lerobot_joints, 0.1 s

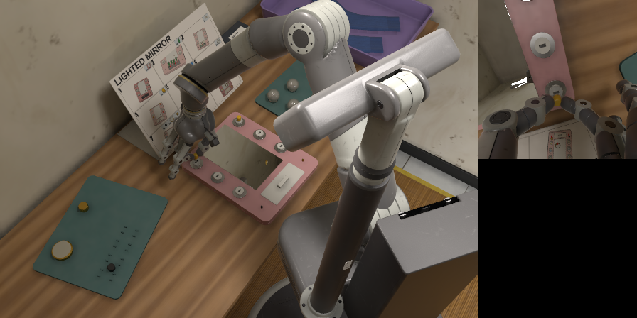R joints -8 38 27 107 -31 45 -73, 517 282 77, -2 7 -100, -28 96 8, 7, tips 0 -17 176, 30 94 177, 0 14 178, -30 93 177. Torso joints 734. Base. Camera -357 431 1270, 55 -18 -81, -31 -95 0
{"j1.pos": -8.4, "j2.pos": 37.7, "j3.pos": 26.5, "j4.pos": 106.6, "j5.pos": -30.6, "j6.pos": 45.1, "j7.pos": -73.4, "grip.pos": 5, "thumb_x.pos": 0.0, "thumb_y.pos": -16.5, "thumb_z.pos": 175.6, "index_x.pos": 30.3, "index_y.pos": 93.8, "index_z.pos": 177.0, "middle_x.pos": 0.0, "middle_y.pos": 14.1, "middle_z.pos": 177.7, "ring_x.pos": -30.3, "ring_y.pos": 93.3, "ring_z.pos": 177.0, "t1.pos": 734.2, "forward.pos": 0.0, "left.pos": 0.0, "turn_left.pos": 0.0}

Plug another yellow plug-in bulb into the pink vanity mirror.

{"j1.pos": -8.7, "j2.pos": 38.5, "j3.pos": 26.1, "j4.pos": 106.8, "j5.pos": -30.7, "j6.pos": 43.7, "j7.pos": -72.7, "grip.pos": 0, "thumb_x.pos": 0.0, "thumb_y.pos": -6.5, "thumb_z.pos": 171.6, "index_x.pos": 30.3, "index_y.pos": 93.8, "index_z.pos": 176.0, "middle_x.pos": 0.0, "middle_y.pos": -0.9, "middle_z.pos": 170.7, "ring_x.pos": -30.3, "ring_y.pos": 93.6, "ring_z.pos": 176.9, "t1.pos": 734.3, "forward.pos": 0.0, "left.pos": 0.0, "turn_left.pos": 0.0}
